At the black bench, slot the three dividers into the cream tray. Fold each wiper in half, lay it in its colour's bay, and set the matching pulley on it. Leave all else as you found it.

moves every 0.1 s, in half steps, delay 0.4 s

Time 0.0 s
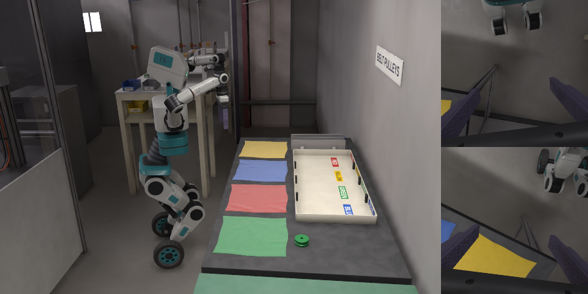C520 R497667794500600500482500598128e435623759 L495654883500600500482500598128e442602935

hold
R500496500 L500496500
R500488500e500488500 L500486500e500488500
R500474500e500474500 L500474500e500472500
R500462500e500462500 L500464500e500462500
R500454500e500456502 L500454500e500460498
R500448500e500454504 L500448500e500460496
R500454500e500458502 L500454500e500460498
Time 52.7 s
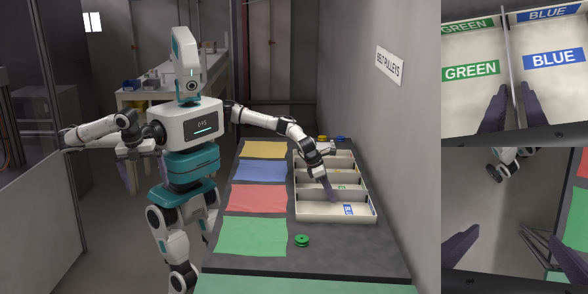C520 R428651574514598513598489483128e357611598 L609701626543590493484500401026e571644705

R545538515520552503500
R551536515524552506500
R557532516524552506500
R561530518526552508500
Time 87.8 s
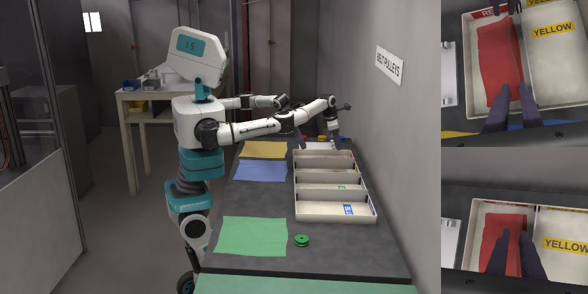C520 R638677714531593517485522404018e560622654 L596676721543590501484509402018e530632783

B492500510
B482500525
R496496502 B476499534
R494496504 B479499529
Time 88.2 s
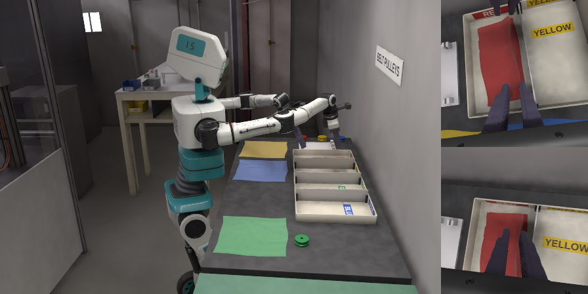C520 R638677714531594518485523404018e560622654 L596676721543590501484509402018e530632783

R500500500 B489500515
R506504496 B498500505
B502500504
B502500504
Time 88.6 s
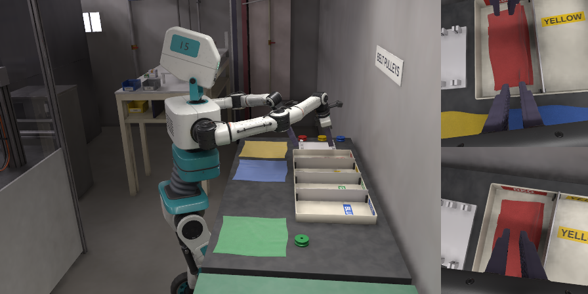C520 R628676726529594520493523403018e557622659 L586676729543590504492509401018e518632786

L498498500
B500500502
B499500504
B499500505
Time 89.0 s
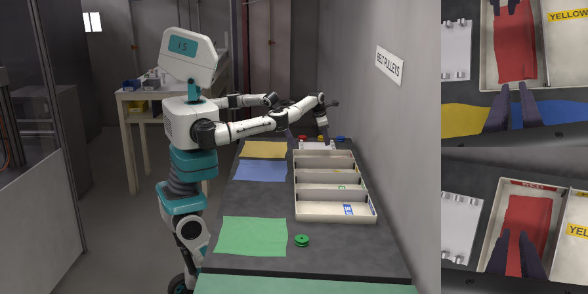C520 R627677729529594520495523403018e555622661 L584677732543590506494509401018e512632787

B500500506
B500500507
B500500509
B500500511
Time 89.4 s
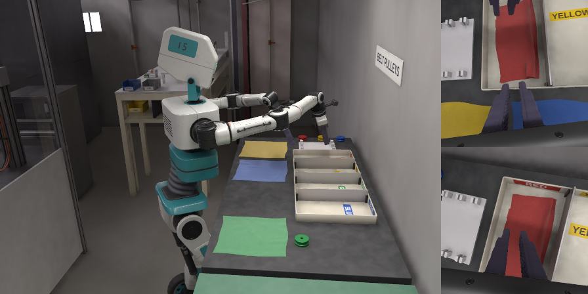C520 R626677731529594521496523403018e556621662 L584676733543590506495509401018e512632788

R500500500 B500500512
B500500512
B500500513
B500500514
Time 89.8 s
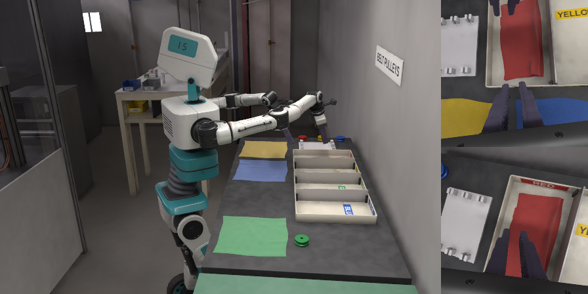C520 R625677735528594521498523403018e556621665 L583676736542590507497509400018e509632789

B500500516
B500500516
B500500516
B500500517
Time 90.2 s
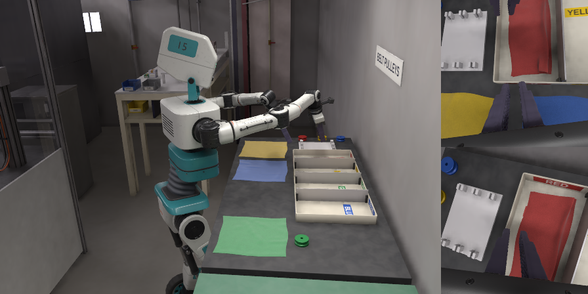C520 R624677742527594523502523403018e557622669 L581676741542590509501509400018e506632791

B500500518
B500500518
B500500517
B500500517
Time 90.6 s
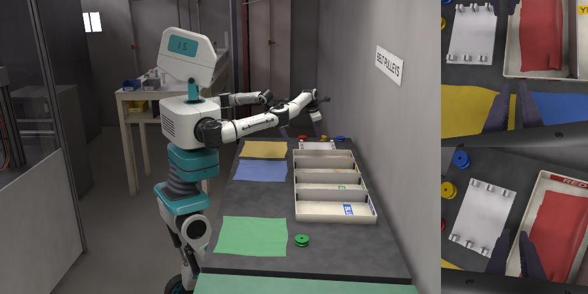C520 R621677751526594524507523403018e558622674 L579676748542590511506509401018e501632794

B500500517
B500500517
B500500516
B500500515
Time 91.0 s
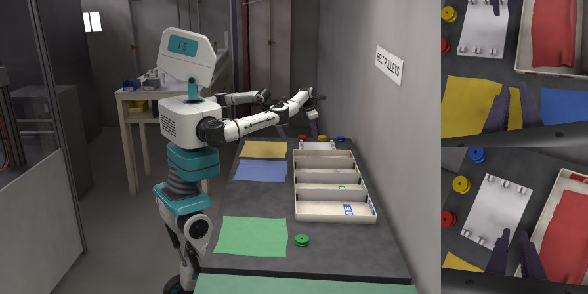C520 R618677760525594525512523403018e559622680 L575676755541590513512509401018e496632797

B500500515
B500500514
B500500513
B500500512
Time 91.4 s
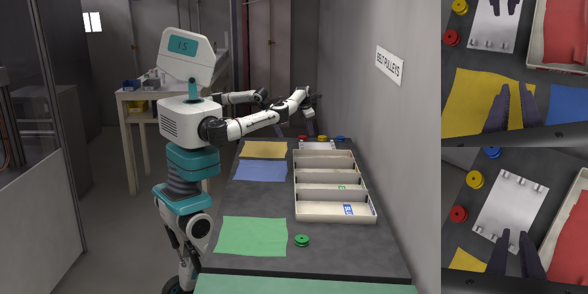C520 R614677768523594526517523404018e560622686 L572676761540590515517509402018e490632799

B500500511
B500500509
B500500508
B500500507
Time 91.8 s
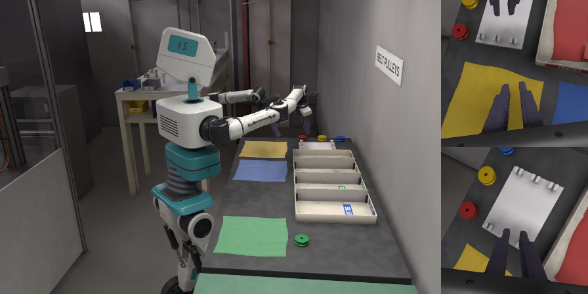C520 R611677775522594527521523405018e560622691 L569676766540590517521509403018e486632801

B500500505
B500500503
B500500502
hold
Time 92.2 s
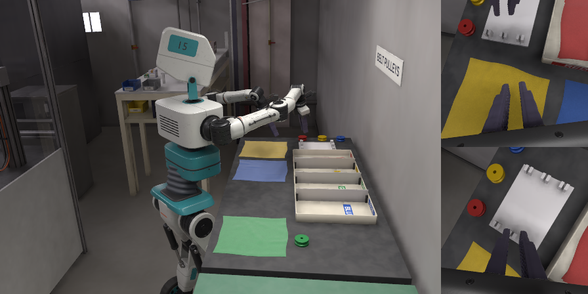C520 R609677780522594528524523406018e560622694 L567676770539590518523509403018e482632802

hold
hold
hold
hold
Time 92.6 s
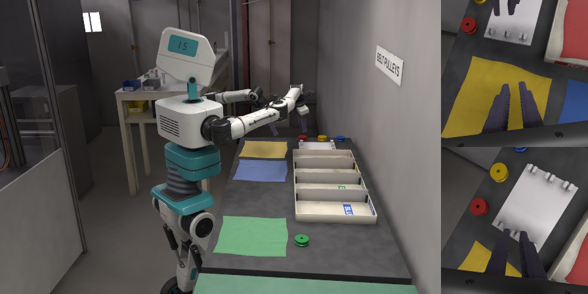C520 R608677781521594528524523406018e560622695 L567676771539590518524509403018e481632802

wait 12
R496500500498502500504 L496500502500502500504
R474504500494510502500 L471504516498510502500
R452508501490520505508 L444508530496520504508
R442512502486524505500 L435512538494524504500
R442514500486522505508 L440514534494522504504
R446518499488520507500 L444518532496522504500
R450522499490520507504 L448522531496520504504
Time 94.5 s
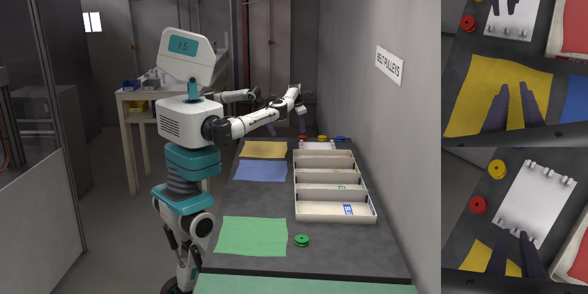C520 R604677781521595524519520404018e560621696 L562677773539591515519508402025e479632805

R452526501490518507500 L452526529496518506500
R454528501490516505504 L456528525498518506504
R458528499492516505500 L458528523498516504500
R460530499494516506500 L462530524498516504500
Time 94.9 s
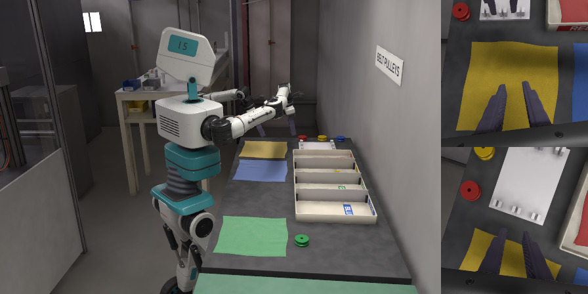C520 R592681781520597512502512401033e555621702 L549680781539592505502505400033e464636816

R462536500494516504500 L464536524498514504500
R464542500494514504500 L469542520498514504500
R470546500496510504500 L473546516498512504500
R478544501498508504500 L479546513498508502500
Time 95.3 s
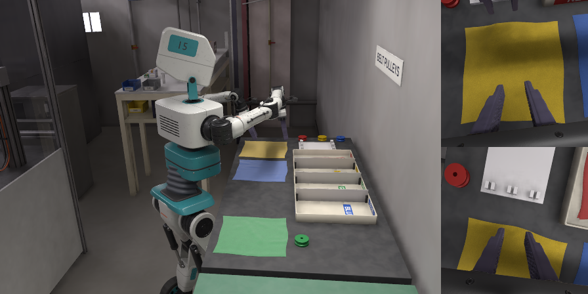C520 R582687782517599503488505401037e551623707 L540686787537593498489502401038e452640822

R488540499 L488540507
R496532500 L496532502
R498524500 L500522500
R500514500 L500514500
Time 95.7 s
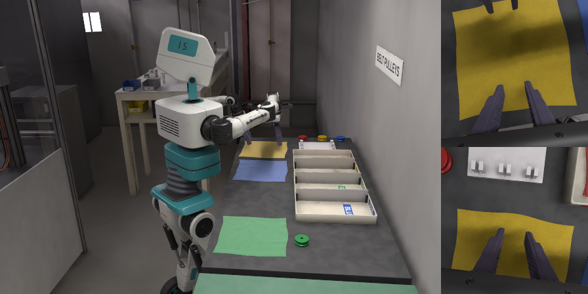C520 R575696782514599497479500402037e548627710 L533696791534594493479500402038e443644824

R500508500 L500508500
R500506500 L500506500
hold
hold
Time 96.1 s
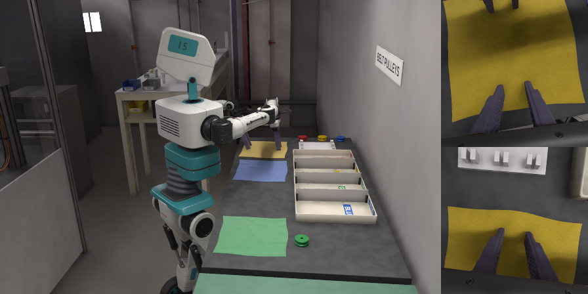C520 R574703782513599497478500402037e548631711 L532702791534594493478500402038e440647824

R500504500500500500490 L500504500500500502490
R500504500500500500490 L500504500500500502490
R500504500500500500490 L500504500500500500490
L500504502500500500500
L500504502
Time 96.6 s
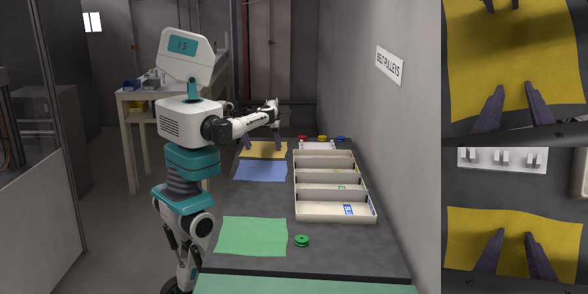C520 R574703782514599497478500402037e548632711 L532702791534594493478500402038e440647824

hold
R500504502500500500490 L500504502500500500490
R500504502500500500490 L500504502500500500490
R500504502500500500503 L500504502500500502490
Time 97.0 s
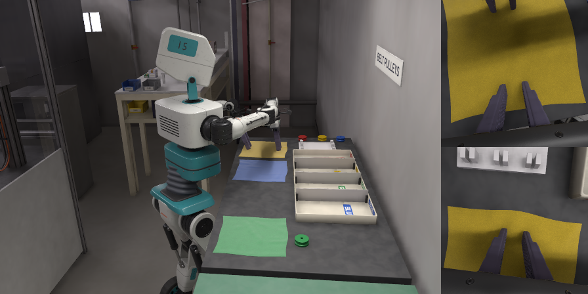C520 R573703782514599497478500403028e548632711 L532702791534594492478500402028e440647824

hold
L500504500500500500503
hold
R500504500
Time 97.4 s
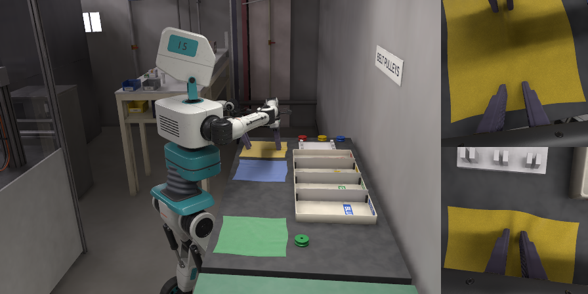C520 R573703782514599497478500403019e548632711 L532702791534594492478500403025e440647824

R500504500500500500490 L500504500500500502492
R500504500500500500490 L500504500500500502490
R500504500500500500490 L500504500500500500490
L500504500500500500490
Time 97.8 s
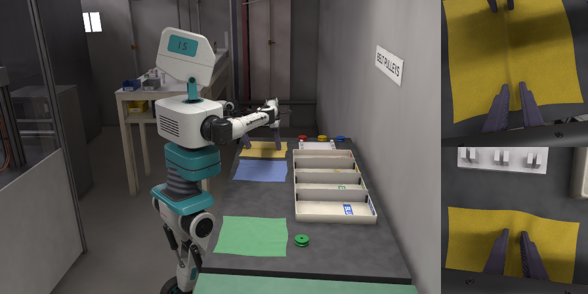C520 R573703782514599497478500403021e547632711 L532702791534594492478500403021e440647824

hold
L500504502500500502503
R500504500500500500494 L500504502500500500494
R500504500500500500494 L500504500500498500494
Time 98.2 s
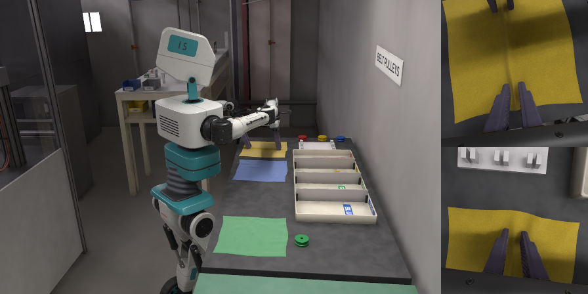C520 R573703782514599497478500403016e548631711 L532702791534594492477500403011e440647824

R500504500500500500494 L500504502500498500494
L500504500500500502493
hold
L498504500500500500495
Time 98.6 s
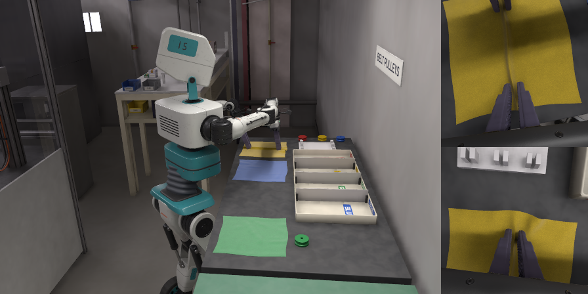C520 R573703782514599497478500403012e548631711 L532702791534594492477500403011e440647824

hold
hold
hold
hold
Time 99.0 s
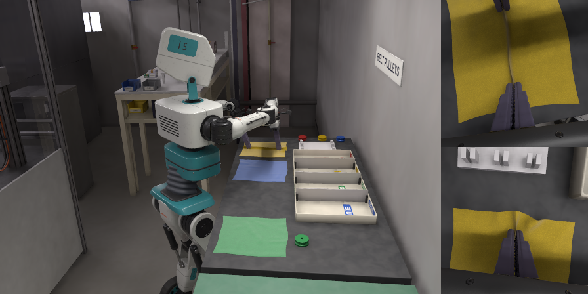C520 R573703782514599497478501403003e548631710 L532702791533594493478500403003e440647824

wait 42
R500496500 L500496500
R500486500 L500486500
R502476500500500500495 L500474500
R500470500 L500468500
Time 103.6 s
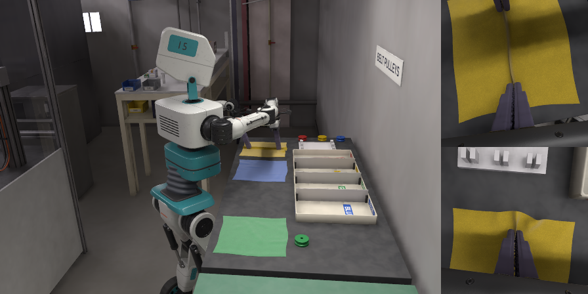C520 R573703782514599497478501403003e548631710 L532702791534594493478500402002e440647824

R500464500 L500464500
R502458500 L500460498
R502450500502498500500 L500452496
R502444498502498498500 L502444496500498500500
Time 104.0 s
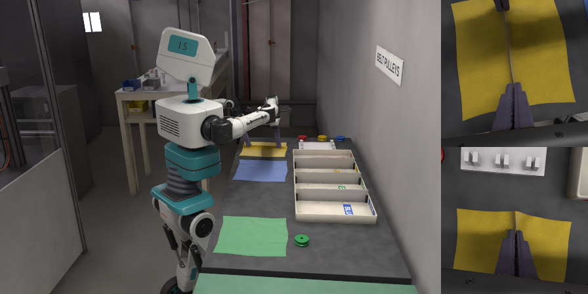C520 R574699782514599497478501403002e548630710 L532699791534594492478500402002e440646824

R504440498502498498500 L502440496
R504440498504498498500 L502440496500498500500
R504440498504496498500 L504440494500496498500
R506442498504496498500 L505442492
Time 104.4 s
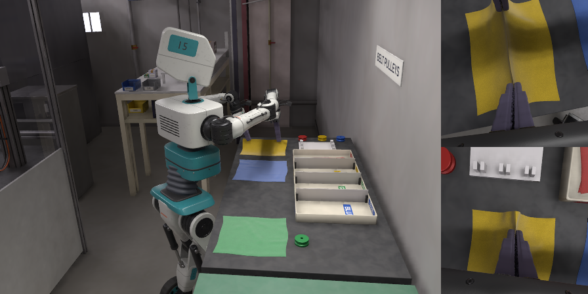C520 R574689782514599498479501402002e548625710 L532689791534594492478500402002e442642825

R510444497504496496500 L508444493500496500500
R514446497504496496500 L513446491498494500500
R518446495506494496500 L517446485500494498500
R522448495508492497500 L519446483500492498500
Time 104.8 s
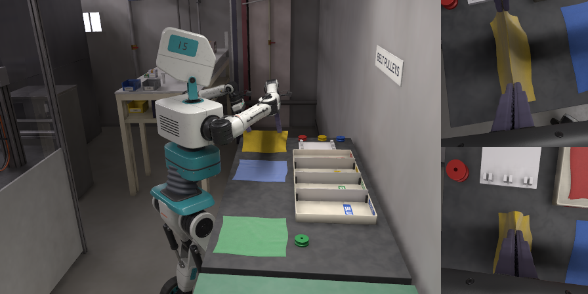C520 R575676781516599501481504402002e550618707 L533675790535593493480500402002e445637825

R526448494508492497500 L523448481500490498500
R526452494506492496500 L525452482500492498500
R516470497504496496500 L517472487500496498500
L504492496
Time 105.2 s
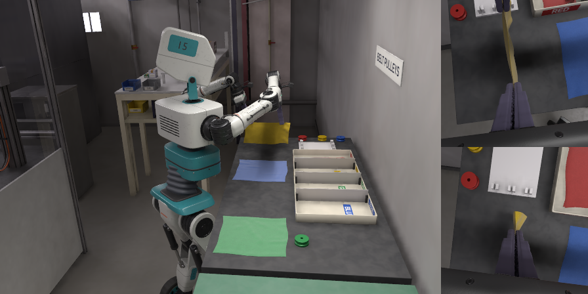C520 R578664781519598506485509402002e551612704 L536663787536593494484500401002e450631823

R502500500 L500500502
hold
hold
R500500500
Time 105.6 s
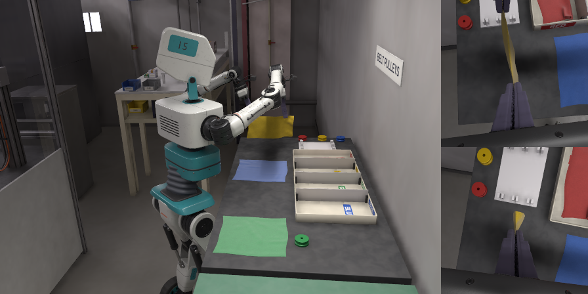C520 R582656780520597511489514402002e553608701 L540655784537593496489500401002e456625820

hold
hold
hold
hold
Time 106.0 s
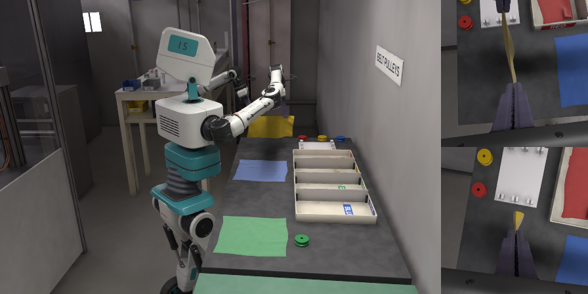C520 R582656779521597511489514402002e553608701 L540655784537593496489500401002e456625820

B500500498
B500500488
B501500473
R502500496 L502500496 B501500458
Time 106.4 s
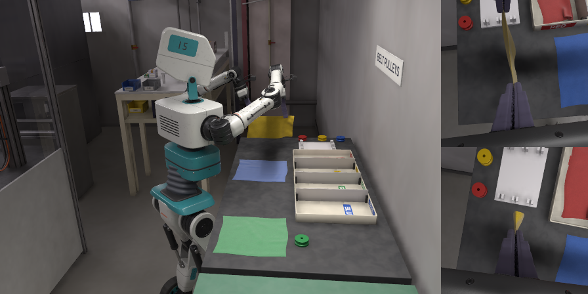C520 R582656780521597511489514402002e553608701 L540655784537593496489500401002e456625820

B501500446
R502500498 B501500437
R500500498 B502500432
B502500431
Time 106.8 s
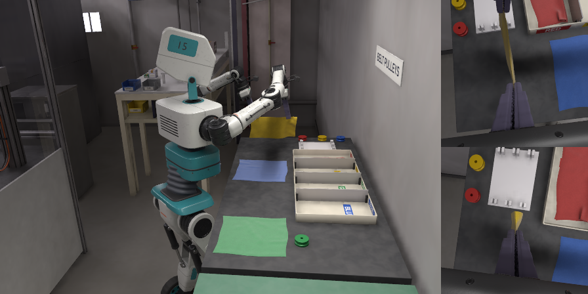C520 R587656772521597510484513402002e553608697 L545655779537593494484500401002e461625820

B502500434
B501500441
B501500452
R500500502 B501500465
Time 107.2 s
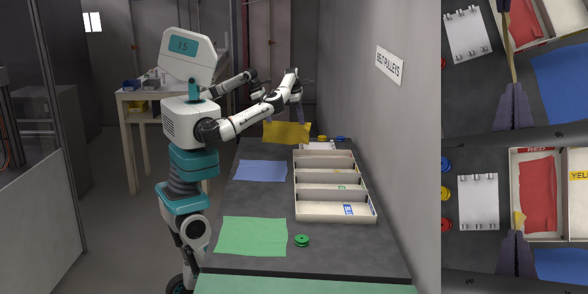C520 R600656744523597506465514407002e553608677 L560655759535593487465500406002e485625816

B501500481
R500500504 L500500502
L498500504
hold
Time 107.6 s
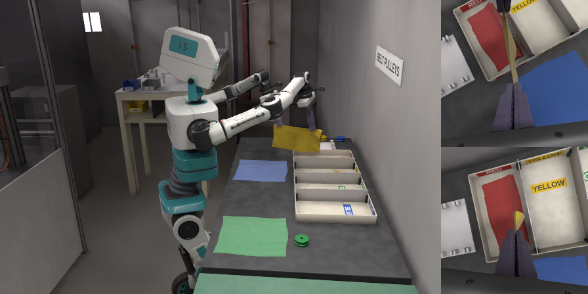C520 R607656718523597502450514414002e549608659 L570655739532593481450500414002e507625808

L500500500
hold
hold
hold
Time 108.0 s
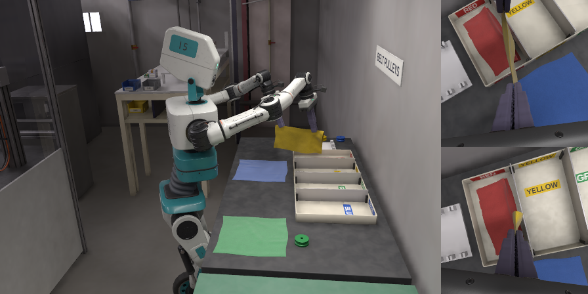C520 R607656716523597501449514415002e547608656 L571655738532593481448500415002e511625806

hold
hold
hold
hold
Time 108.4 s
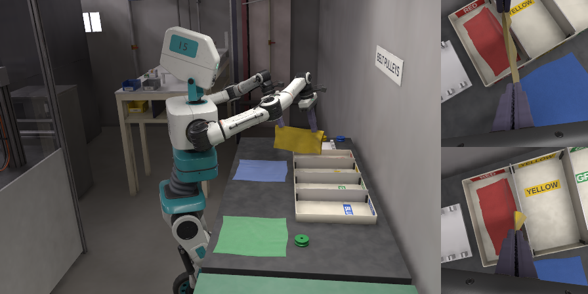C520 R607656715523597501449514415002e547608656 L571655737532593481448500415002e511625806

hold
hold
hold
hold
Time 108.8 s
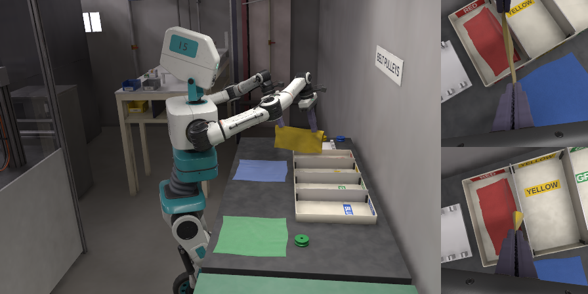C520 R607656715523597501448514415002e547608656 L571655737532593481448500415002e511625806

hold
hold
hold
hold
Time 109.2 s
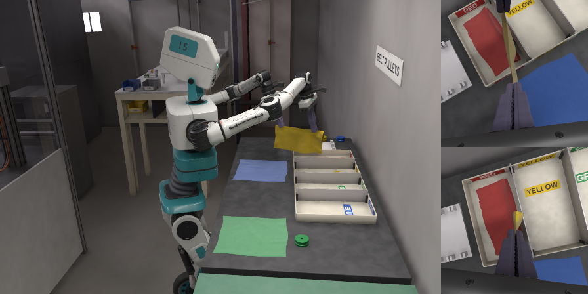C520 R607656715523597501448514415002e547608656 L571655737532593481448500415002e511625806

hold
hold
hold
hold
